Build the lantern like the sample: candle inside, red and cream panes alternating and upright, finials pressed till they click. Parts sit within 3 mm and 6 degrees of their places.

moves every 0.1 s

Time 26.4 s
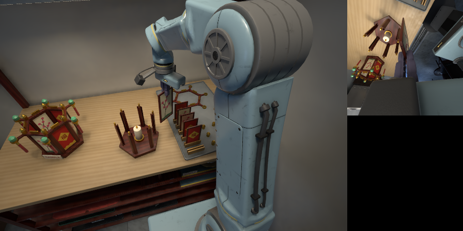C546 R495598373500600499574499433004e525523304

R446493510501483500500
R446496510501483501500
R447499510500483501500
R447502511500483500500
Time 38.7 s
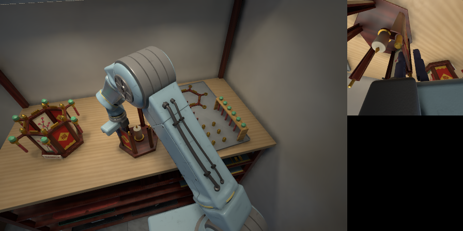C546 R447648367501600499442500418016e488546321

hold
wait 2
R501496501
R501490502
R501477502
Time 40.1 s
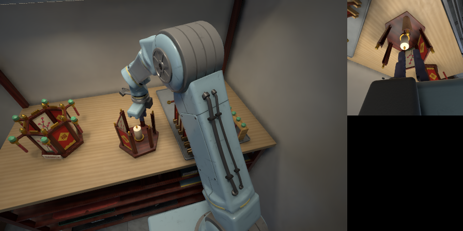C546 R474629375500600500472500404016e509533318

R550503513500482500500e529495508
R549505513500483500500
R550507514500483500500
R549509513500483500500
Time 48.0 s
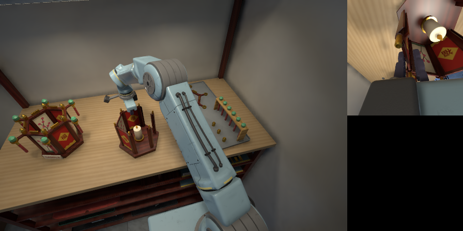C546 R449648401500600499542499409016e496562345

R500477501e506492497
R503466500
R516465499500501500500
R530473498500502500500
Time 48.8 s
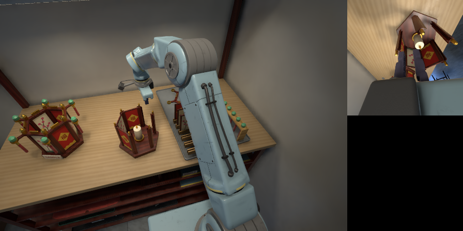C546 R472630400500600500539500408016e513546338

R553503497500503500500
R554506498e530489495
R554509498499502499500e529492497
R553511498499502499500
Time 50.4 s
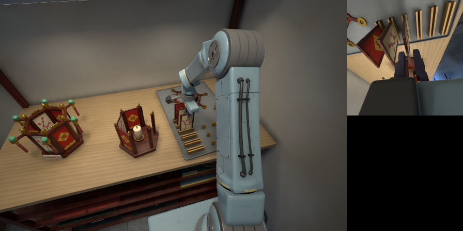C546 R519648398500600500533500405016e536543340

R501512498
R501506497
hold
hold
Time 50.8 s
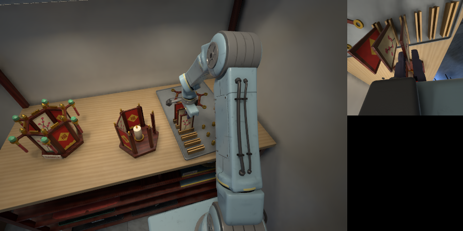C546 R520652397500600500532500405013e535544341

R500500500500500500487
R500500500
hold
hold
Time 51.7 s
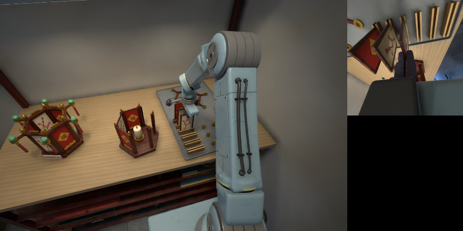C546 R520652397500600500532500405004e535544341

R500471500
R500459499e505483481
R499453499e505482478
R493451496500499500500e500482476
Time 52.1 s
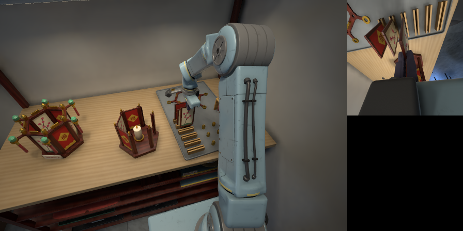C546 R520635397500600500532500405004e537537333

R485454491500498500500e495484476
R477458488e492485477
R472461484500498500500e491487478
R469465482500498500500
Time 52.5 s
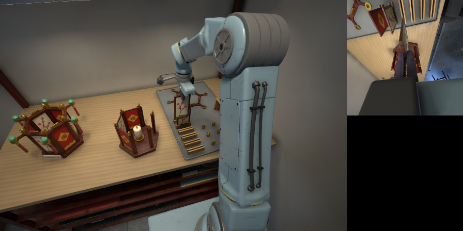C546 R510616391500600500534500406004e534530322

R467468481500498500500
R464470479499498500500
R462473478499498500500
R462476478500498500500
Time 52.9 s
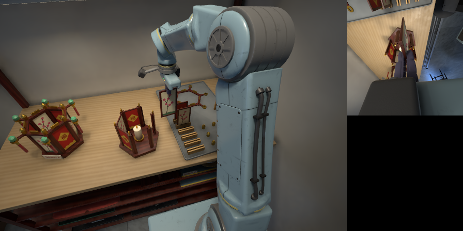C546 R495603383500600500537499407004e529526314

R461479477500498500500
R459482476500498500500
R458488476500498500500
R459499477500498500500
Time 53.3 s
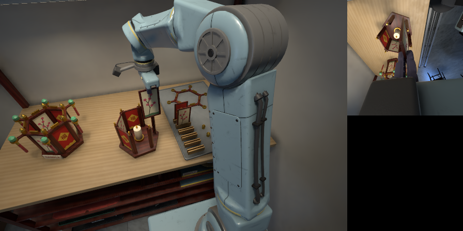C546 R480596374501600500539500408004e524525309

R463510479
R474521486500499501500
R486526492500499501500
R496517497
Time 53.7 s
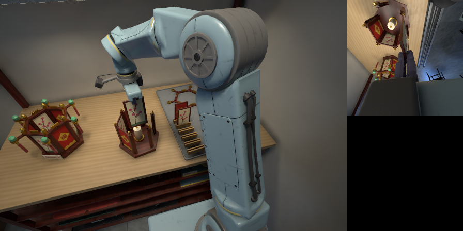C546 R466603366500600500541500409004e519526310

hold
R500500500
hold
hold
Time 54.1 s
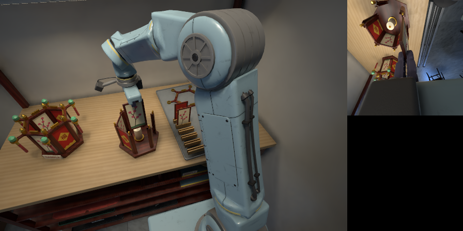C546 R465604365500600500541500409004e518526310

hold
R501508500
R500516501
R500520501
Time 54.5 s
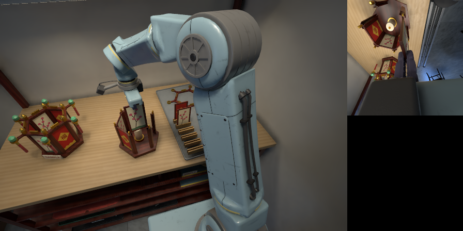C546 R465609366500600500541500409004e518527311

R500523500e499505510
R500531499
R500542500
R500549500
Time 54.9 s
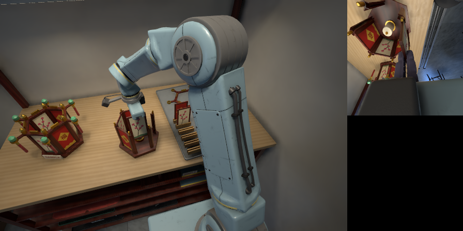C546 R465624365500600500542500409004e516530317

R500551500
R500549500
R500545500
R500531500
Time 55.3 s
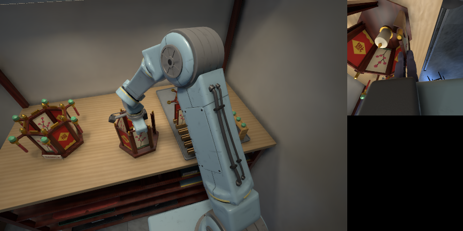C546 R466645365500600500541500409004e510537325

R500519500
R500508500
hold
hold
R500501501500500500510
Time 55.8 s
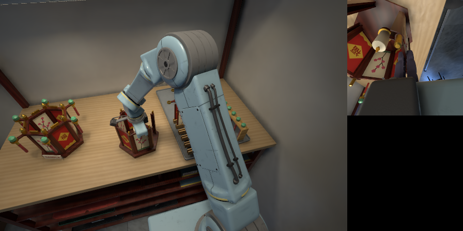C546 R465648365500600500542500409004e508539328

hold
hold
hold
hold
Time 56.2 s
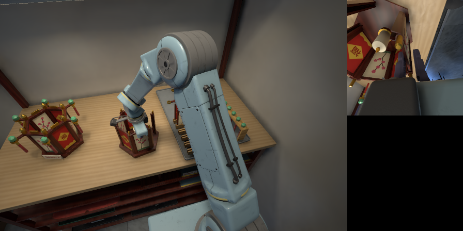C546 R465648366500600500542500409016e508539328

hold
R500495501
R500489501
R500478501e509492494
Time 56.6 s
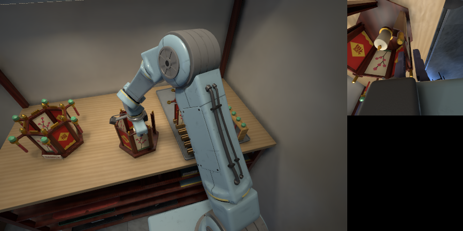C546 R465646366500600500542500409016e509538327

R501468502
R510466509
R520472516500501500500
R530482525499502500500
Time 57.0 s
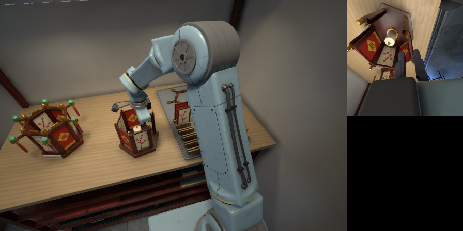C546 R470633370500600500541500409016e516534323

R536490530500502500500
R540496533500502500500
R541500534500503500500
R540504533
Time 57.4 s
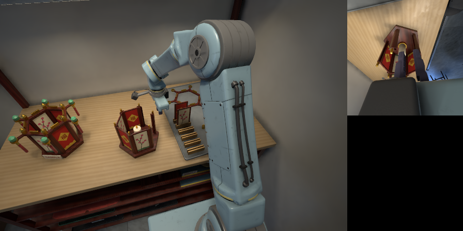C546 R489630385500600500537500407016e523534327

R539506533500502499500e518509518
R539509532500503499500
R539512532
R537516530500502500500
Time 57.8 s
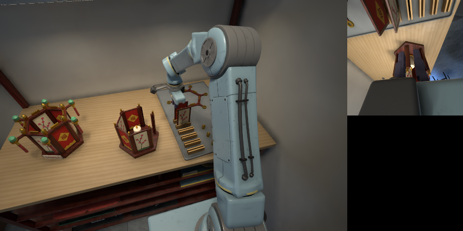C546 R506635399500600499535499406016e531539335

R535520529
R527525523501502500500
R517526515
R508516506
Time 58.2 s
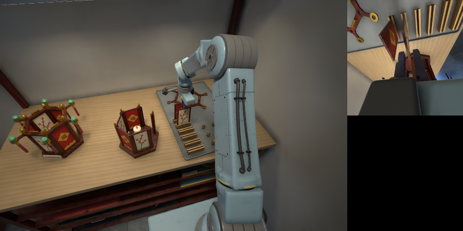C546 R515644408500600500532500405016e535547344

hold
hold
R499500500
hold
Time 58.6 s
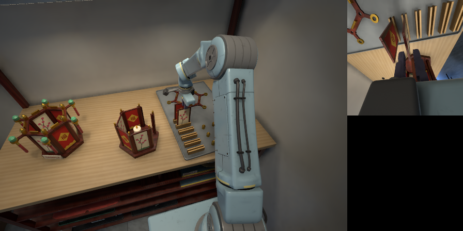C546 R516645408500600500532500405016e536547344

hold
R500504500
R499509500
R499514500
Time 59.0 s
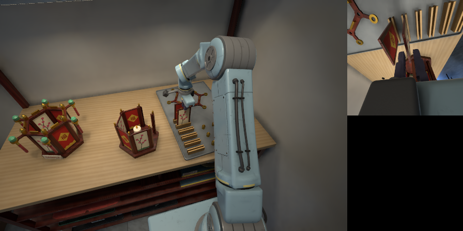C546 R516647408500600500532500405016e535548345

R500516500500500500497
R501512499
R501506498
R500501498
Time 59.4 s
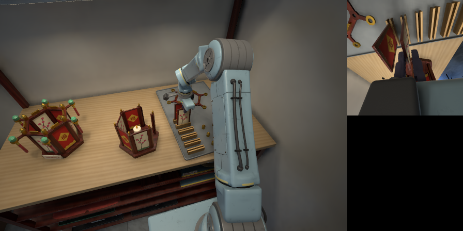C546 R516652407500600500532500405013e535550347

hold
hold
R500500500500500500487
hold
hold
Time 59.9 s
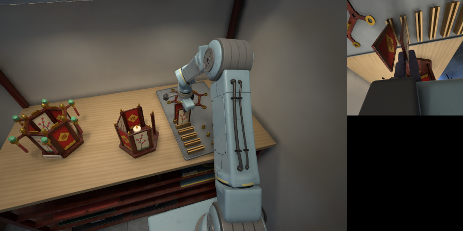C546 R516652407500600500532500405005e535550347

hold
hold
hold
hold
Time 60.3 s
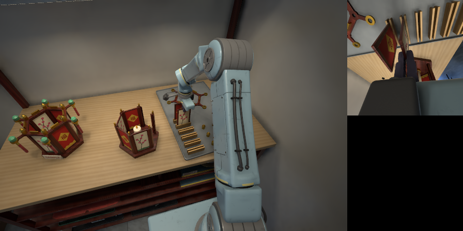C546 R516652407500600500532500405004e535550347

hold
R500485500
R500469500500501500500e505487488
R498459499500503500500
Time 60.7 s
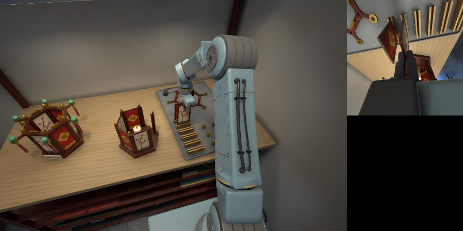C546 R516643407500600500531500405004e536547345

R495457499500506500500
R486457498500511500500
R480457496500516500500
R474461495500518500500
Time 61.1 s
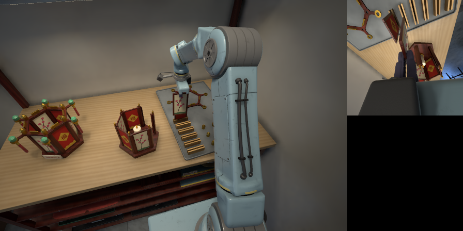C546 R509624406500600500512500401004e532540337

R471463495500519500500
R469464495500519500500
R468466494500518500500
R466467494500518500500
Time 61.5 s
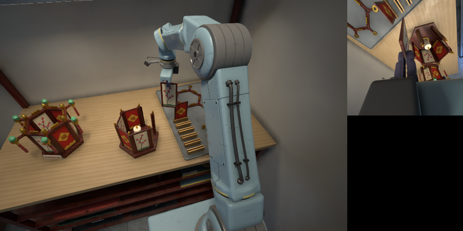C546 R495609404501600500484500401004e524537331

R465469494500519500500
R462473493500519500500e483502497
R460477493500518500500
R461488493500517500500
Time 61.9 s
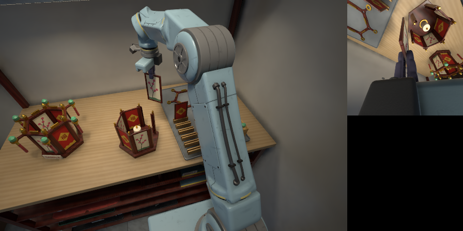C546 R478597401501600500456500410004e516538329

R463500493500516501500
R473514495500512501500
R487524498500508500500
R495518500
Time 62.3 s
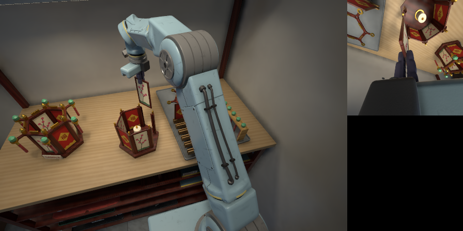C546 R469604399501600499442500418004e509540330

R499506500
hold
hold
R500508500
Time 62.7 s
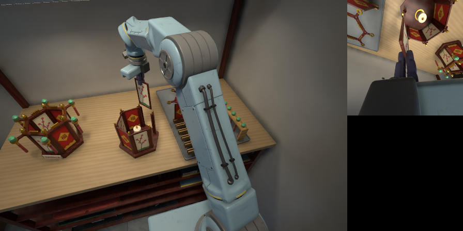C546 R469604399501600500442500418004e509541330

R499516500
R499520500
R500522500
R500531500
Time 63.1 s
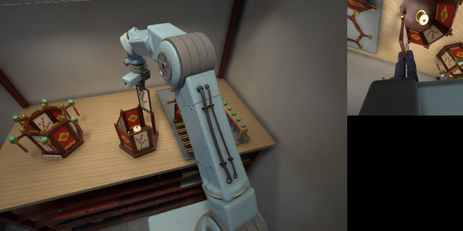C546 R469614399500600500442500418004e508542331

R500542500
R500550500
R500552500e497515515
R500549500
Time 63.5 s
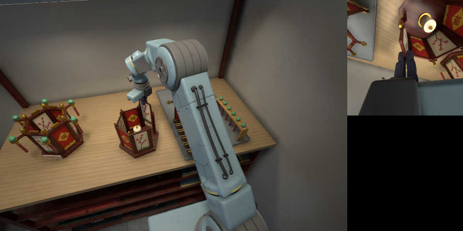C546 R469636399501600500442500418004e506547336

R501544501
R501531500
R500519500
R500508500
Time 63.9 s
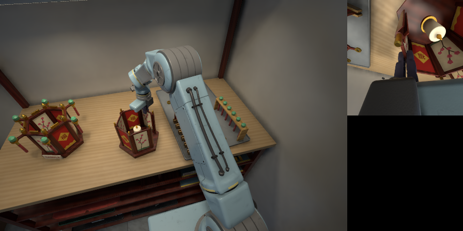C546 R469648399501600500442500418004e504553341

hold
hold
R500500500500500500510
hold
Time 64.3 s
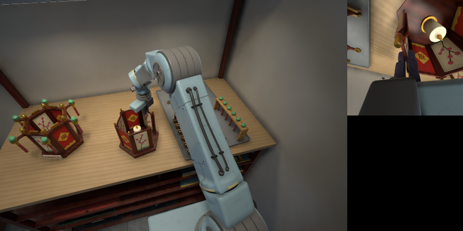C546 R469648399500600500442500418012e504553341

hold
hold
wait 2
R501496501
R501491501
